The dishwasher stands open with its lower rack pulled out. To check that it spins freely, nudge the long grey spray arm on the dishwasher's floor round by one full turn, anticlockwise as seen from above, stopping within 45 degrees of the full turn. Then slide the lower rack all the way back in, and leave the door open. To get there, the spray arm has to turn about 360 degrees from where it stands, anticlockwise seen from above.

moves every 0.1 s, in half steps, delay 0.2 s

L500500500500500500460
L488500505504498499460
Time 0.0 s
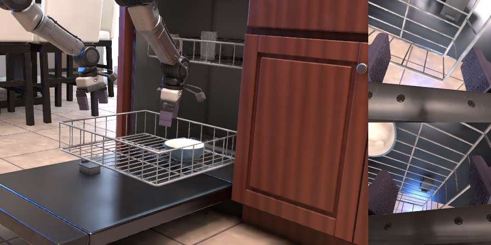C512 R491578628493599510483508402094e464476573 L421578675517599504449512415094e364483630

L469500514513494497460
L444502522519490497460
L428504530526486497460
L420504536530484496460
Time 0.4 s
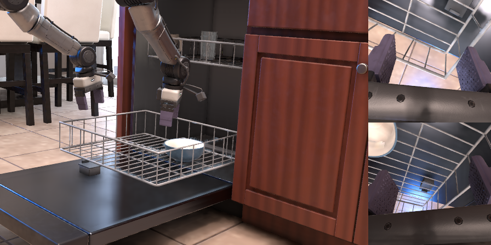C512 R491578628493599510483508402094e464476573 L416578678518598512452520414072e359485627

L422502535531484494460
L432500531528486495460
L441500526524488496460
L462500517515494498464
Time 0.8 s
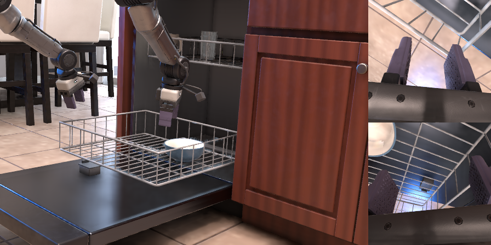C512 R491578628493599510483508402094e464476573 L399578685518592535463539416036e348486620

L483500508
L497500503502500501500
hold
hold
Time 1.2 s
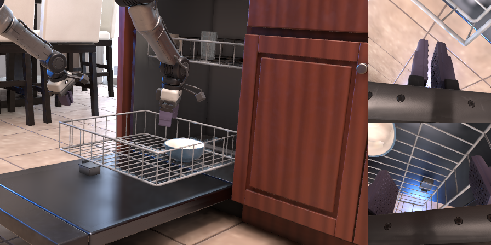C512 R491578628493599510483508402094e464476573 L394578687518589541466545418000e346486618

hold
Re498506493 L500498500e494504500
Re497514487 Le490508497
Re497520481
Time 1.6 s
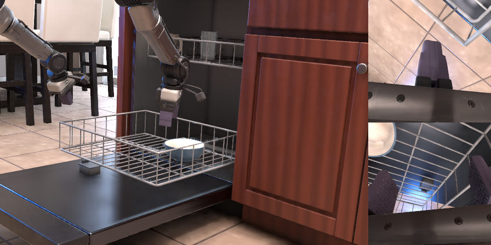C512 R491578628493599510483508402094e464476572 L394578687518589541466545418000e346486618

R501498498e496522478 Le491514494
Re496526476 Le490516491
Re497530474 Le488520491
Re497534474 Le487524488
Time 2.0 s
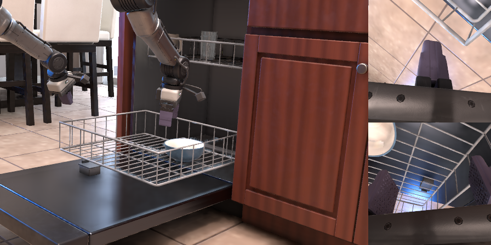C512 R491578628493599510483508402094e463481568 L394578687518589541465545418000e344489617

Re497536472 Le487526488
Re497538472 Le485530488
Re497540474 Le485532488
Re497542474 Le485534486
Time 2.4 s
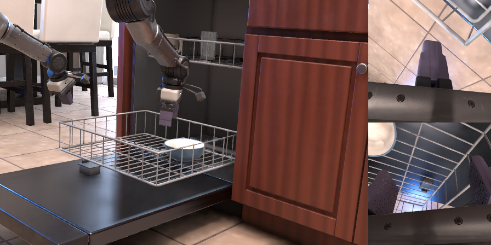C512 R491578628493599510483508402094e463488562 L394578687518589541466545418000e341494615

Re499544475 Le485536486
Re499546475 Le485538488
Re500546477 Le485540488
Re499546479 Le487540488
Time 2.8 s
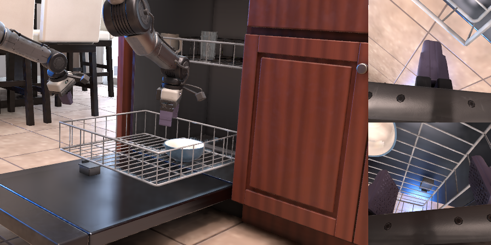C512 R491578628493599510483508402094e462498557 L394578687518589541466545418000e338502612

Re501546482 Le486540490
Re500544484 Le488540491
Re502544486 Le490540491
Re502544486 Le490540491
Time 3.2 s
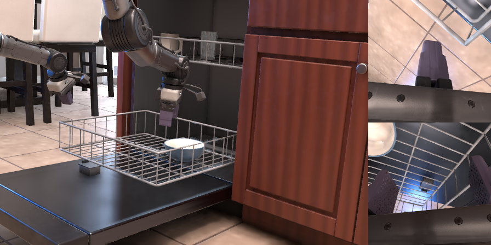C512 R491578628493599510483508402094e462507553 L394578687518589541465545418000e335510610

Re503544488 Le489540493
Re503542488 Le491540494
Re503542490 Le493540494
Re504542493 Le493540496
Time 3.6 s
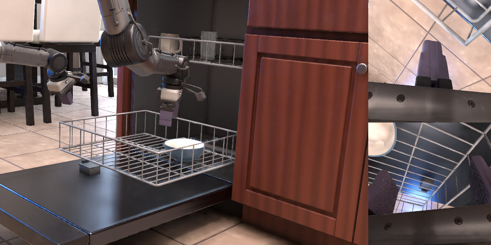C512 R491578628493599510483508402094e463516550 L394578687518589541466545418000e333519608

Re504542493 Le493540496
Re503542495 Le495540497
Re505542495 Le497542497
Re505542495 Le496542499
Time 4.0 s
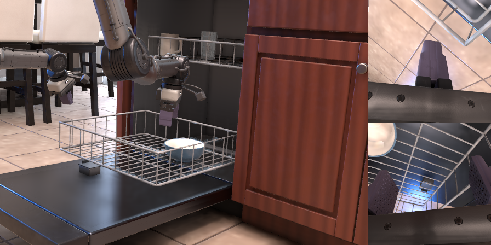C512 R491578628493599510483508402094e463525548 L394578687518589541465545418000e332528607

Re505542497 Le496542499
Re504540499 Le498542501
Re506540500 Le498542501
Re506540500 Le499542502
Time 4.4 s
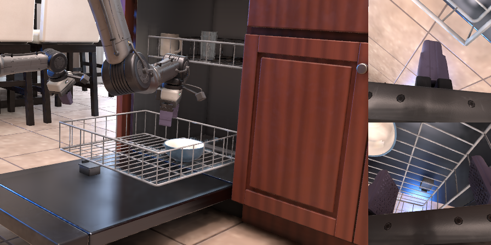C512 R491578628493599510483508402094e464534548 L394578687518589541466545418000e331536607

Re506536502 Le499538502
Re506530502 Le501532502
Re504524501 Le501526502
Re503522503 Le501524502
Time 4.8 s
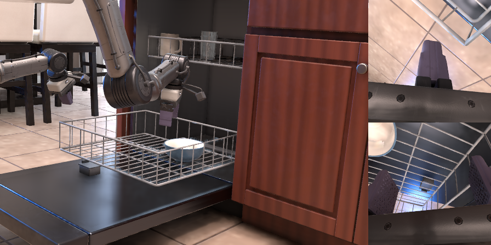C512 R491578628493599510483508402094e466542548 L394578687518589541466545418000e331544608

Re501518502 L500502500e499520502
Re502516501 Le499516502
R498502499
R500504500e502508501 L500502500e500510500
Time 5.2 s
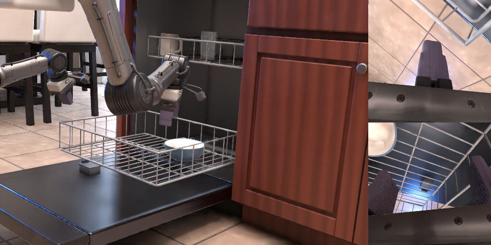C512 R491578628493599510483508402094e466545548 L394578687518589541466545418000e331549608

Le500506500
hold
hold
hold
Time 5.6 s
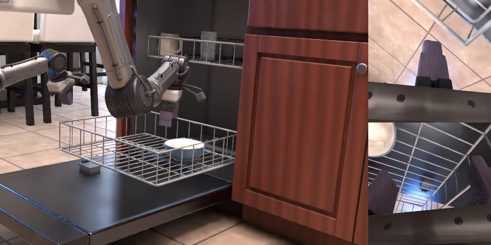C512 R491578628493599510483508402094e466547548 L394578687518589541466545418000e331550609

L499500502501498498500
L494500507505496497500e503500490
L483502518510494492500e505500474
L466502532518492488500e509496457
L443500541526488488500e515492444
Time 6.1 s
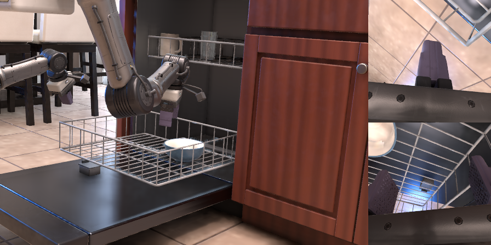C512 R491578628493599510483508402094e466547548 L393578689520587545469549419000e332550606

L423500539531484492500e516490434
L410502534532482496500e516488432
L409500523531482502500e517486438
L424498513524486504500e515486452
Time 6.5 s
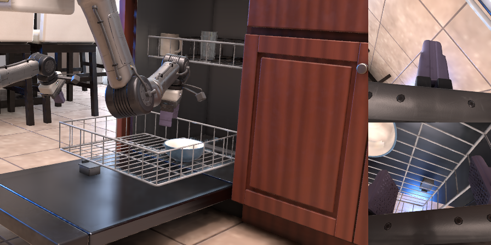C512 R491578628493599510483508402094e467547548 L381578696520577561479564426000e335548594

R500500500 L451498505515492504500e510492470
L479500503e506496487
Le503500497
hold
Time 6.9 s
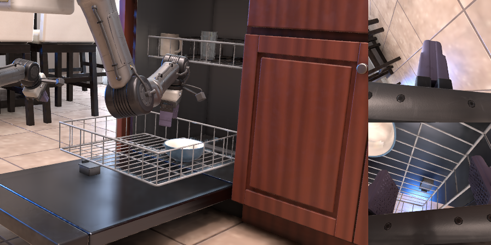C512 R491578628493599510483508402094e466547548 L367578698513567573483574435000e336546587

hold
hold
B503500495
B507500486
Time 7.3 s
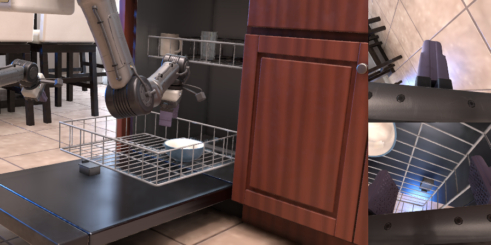C512 R491578628493599510483508402094e466547548 L367578699513567573483574435000e337546587

B513500475
B519500465
B525500456
B530501447
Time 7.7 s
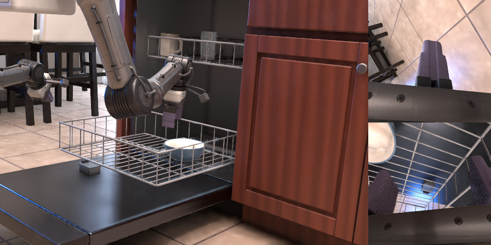C512 R496578625494599510476508403094e468547547 L378578703518567572479574436000e341546594

B535502439
B539504433
B542507427
B544510423
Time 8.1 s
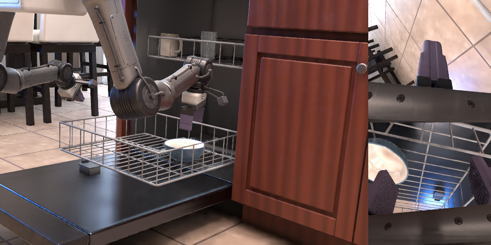C512 R514578616495599511460508409094e472547544 L410578713530567568468574441000e355546612

B546512420
B547515418
B546519417
B544521418
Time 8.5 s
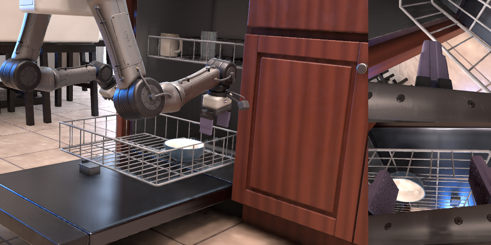C512 R531578603498599512440508420094e473547543 L453578722545567559456574450000e376546636

B541522420
B537524424
B533524429
B530523434
